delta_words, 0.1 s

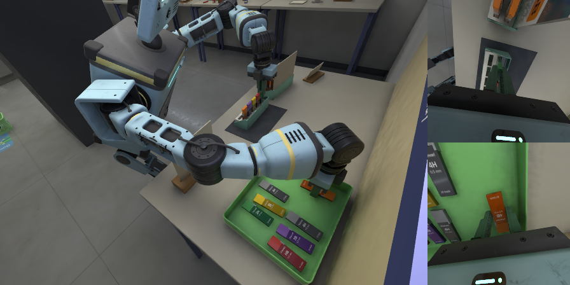R 244 566 308, 0 100 0, 62 0 79, 31. L 149 489 758, 3 100 0, 79 -2 -61, 8. Base. Camera 582, -10 72 69, 99 13 0

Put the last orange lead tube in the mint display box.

R right 0 close 9 L right 0 close 2 B500500500
